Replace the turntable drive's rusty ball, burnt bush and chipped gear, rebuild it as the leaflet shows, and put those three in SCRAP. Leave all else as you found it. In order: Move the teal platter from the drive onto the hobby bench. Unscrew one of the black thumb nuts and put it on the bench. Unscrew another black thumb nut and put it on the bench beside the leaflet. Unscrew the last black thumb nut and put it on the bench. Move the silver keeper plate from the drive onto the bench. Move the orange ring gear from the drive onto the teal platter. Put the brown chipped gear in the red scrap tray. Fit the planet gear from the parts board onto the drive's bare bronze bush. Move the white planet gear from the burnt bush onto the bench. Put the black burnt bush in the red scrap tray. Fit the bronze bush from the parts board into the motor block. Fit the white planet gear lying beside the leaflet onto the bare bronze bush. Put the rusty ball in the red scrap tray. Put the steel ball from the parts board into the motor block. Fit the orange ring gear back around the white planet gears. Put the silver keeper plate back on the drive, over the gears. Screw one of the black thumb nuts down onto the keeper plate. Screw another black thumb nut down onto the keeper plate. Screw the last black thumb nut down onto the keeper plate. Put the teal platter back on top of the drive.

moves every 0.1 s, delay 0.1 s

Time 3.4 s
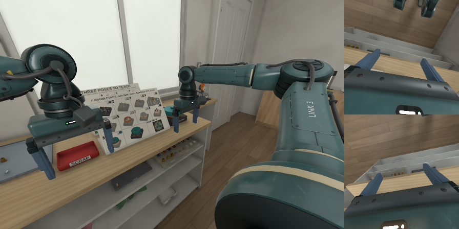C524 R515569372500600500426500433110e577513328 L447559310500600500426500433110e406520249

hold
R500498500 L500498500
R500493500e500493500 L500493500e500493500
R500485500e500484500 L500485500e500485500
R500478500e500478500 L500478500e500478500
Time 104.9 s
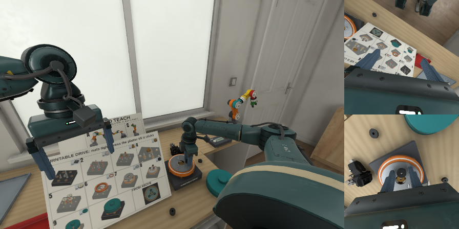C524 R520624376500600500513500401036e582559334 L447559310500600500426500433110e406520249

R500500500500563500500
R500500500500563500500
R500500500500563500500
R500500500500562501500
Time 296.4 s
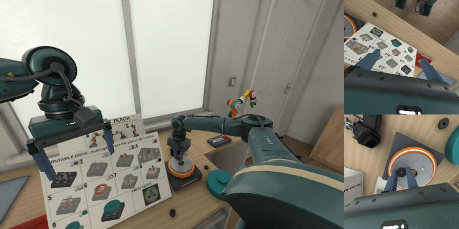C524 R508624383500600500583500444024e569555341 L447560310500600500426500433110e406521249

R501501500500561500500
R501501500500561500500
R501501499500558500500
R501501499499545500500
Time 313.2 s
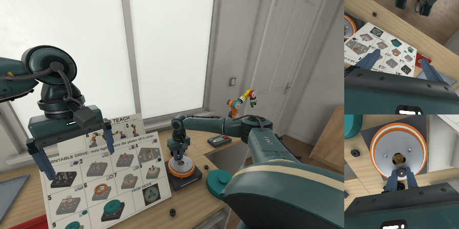C524 R508625383500600500407500464024e569556341 L447559310500600500426500433110e406521249

R500500499500557500500
R500500499499537500500
hold
hold
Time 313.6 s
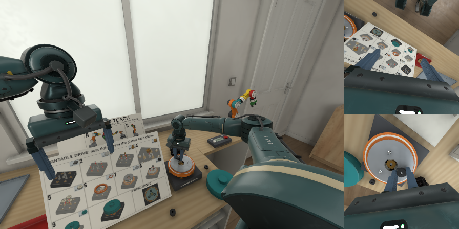C524 R508625383500600500408500538024e569555341 L447559310500600500426500433110e406520249

R500500499500500500500
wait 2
R500500499500476500512
R500500499500451500500
R500500499500439500500
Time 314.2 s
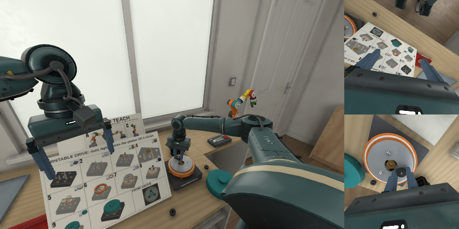C524 R508625383500600500402500518030e569555341 L447559310500600500426500433110e406520249

R500500500500439500500e500498500
R500500500500439500500
R500500501500439500500
R500500500500439500500
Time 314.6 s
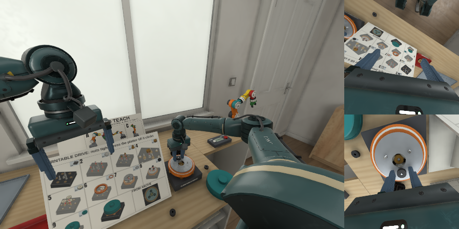C524 R508625383500600500423500436036e569556341 L448559310500600500426500433110e406521249

R500500500500439500500
R500500500500439500500e499497501
R500500500500439500500
R500499500500439500500
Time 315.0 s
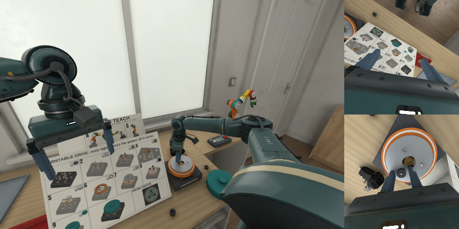C524 R508625383500600500499500400036e569555341 L447559310500600500426500433110e406520249

R500500500500439500500
R500500500500439500500
R500500500500439500500e500498500
R500500500500439500500
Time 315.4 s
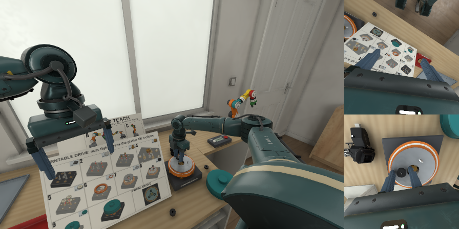C524 R508625383500600499576499435036e569555341 L447559310500600500426500433110e406520249

R500500500500439501500
R500501500500439500500
R500500500500439500500
R500500500500439500500e499497501
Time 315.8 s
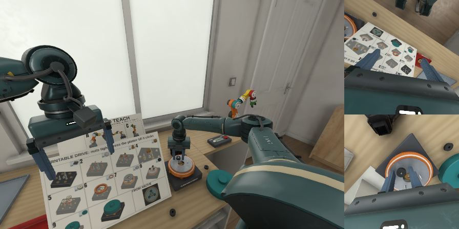C524 R508625383500600500599500517036e569555341 L447559310500600500426500433110e406521249

R500500500500443501484
R500499500500463501500
hold
hold
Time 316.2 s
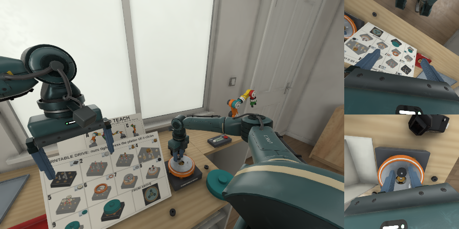C524 R508624383499600500568501573036e569554341 L447559310500600500426500433110e406520249

hold
hold
hold
hold
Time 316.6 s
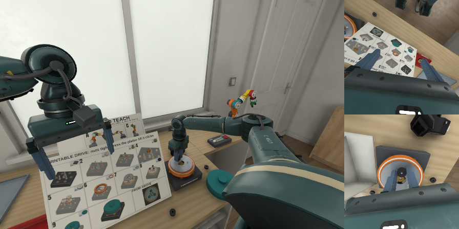C524 R509624383500600500568501573024e569554341 L447559310500600500426500433110e406520249

R500500500500504500500
R500501500500524500495
R500501500500546500500
R500501500500558500500
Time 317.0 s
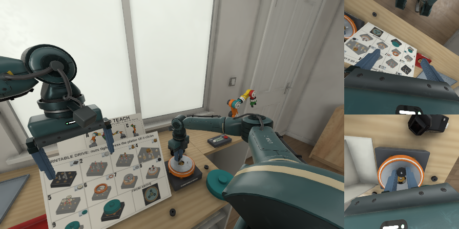C524 R508624383499600500583501556024e569555341 L447559310500600500426500433110e406520249

R500501500500560500500e499497501
R500501500500561499500
R500501500500561499500
R500501500500561500500
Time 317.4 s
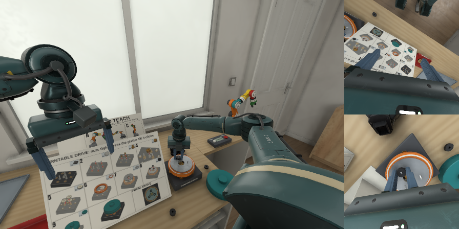C524 R508624383500600500597500474024e569554341 L447559310500600500426500433110e406520249

R501501500500561500500
R501501500499561500500
R501501500499561500500
R501501500500562500500e500499500
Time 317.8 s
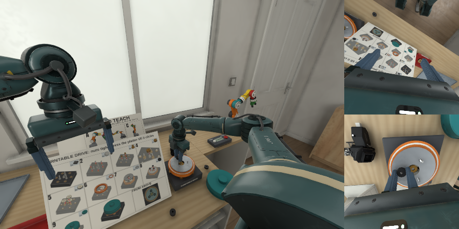C524 R508624383500600500552500415024e569555341 L447559310500600500426500433110e407520249

R501501500500562500500
R501501499499561500500
R501501499499561500500
R501501499499561500500e499499501
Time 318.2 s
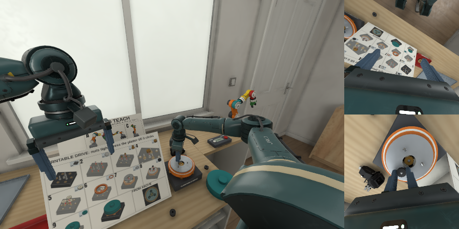C524 R508625383500600500457500410024e569556341 L448560310500600500426500433110e406521249

R501501499499561500500
R501501499499561500500
R501501499499559500500
R500500501500478500500
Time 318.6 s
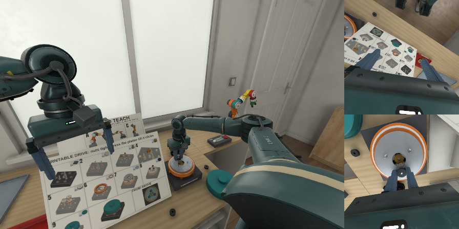C524 R508625383500600500407500463024e569555341 L447559310500600500426500433110e406520249

hold
hold
hold
hold
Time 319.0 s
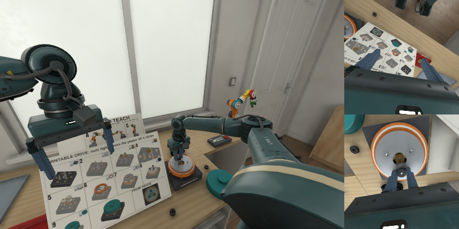C524 R508625383500600500415499447024e569556341 L447559310500600500426500433110e406520249

R500500500501524500490
R500500500500545500500e499498501
R500500500500537500500
R500500500500516500500
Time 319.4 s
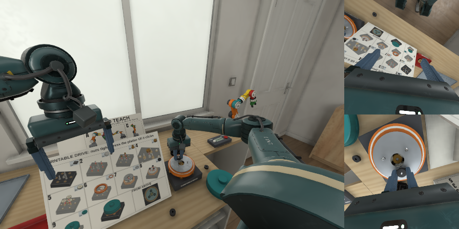C524 R508624383500600500402500481024e569555341 L447559310500600500426500433110e406520249

hold
hold
hold
hold
R500500500500502500513
